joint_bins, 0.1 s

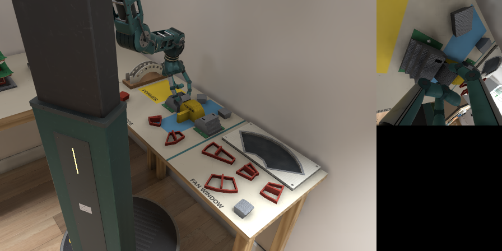R joints 10 9 71 11 -76 107, 391 -101 67, -23 -42 -88, -43 -76 48, 46, tips 0 30 107, 28 16 158, -28 16 158. Torso joints 842. Base. Camera -688 -501 759, 76 25 -60, 35 -93 6

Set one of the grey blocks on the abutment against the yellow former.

128 129 124 128 131 127 53 128 128 128 128 128 128 128 128 128 128 128 128 128
